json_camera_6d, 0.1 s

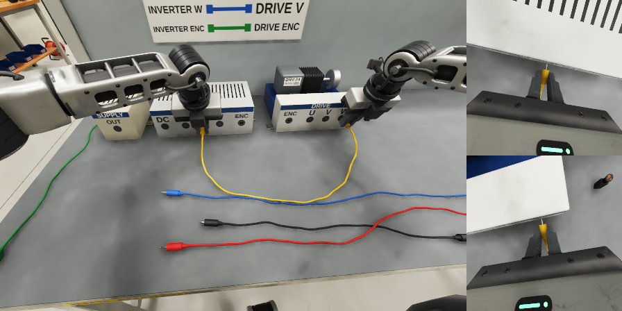R 336 -99 564, -3 40 92, 100 -6 6, 13. L -87 -75 541, -3 40 91, 100 -6 6, 13. Base. Head -11 46. Camera 388, 0 -70 -72
{"right": {"position": [0.336, -0.099, 0.564], "rotation": [-0.079, -0.914, 0.399, 0.996, -0.061, 0.058], "gripper": 0.013}, "left": {"position": [-0.087, -0.075, 0.541], "rotation": [-0.078, -0.913, 0.400, 0.997, -0.060, 0.056], "gripper": 0.013}, "base": [0.000, 0.000, 0.000], "head": [-0.191, 0.802]}

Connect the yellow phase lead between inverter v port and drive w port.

{"right": {"position": [0.335, -0.106, 0.570], "rotation": [-0.079, -0.915, 0.397, 0.996, -0.061, 0.059], "gripper": 0.000}, "left": {"position": [-0.088, -0.082, 0.547], "rotation": [-0.077, -0.914, 0.398, 0.997, -0.060, 0.055], "gripper": 0.000}, "base": [0.000, 0.000, 0.000], "head": [-0.191, 0.802]}
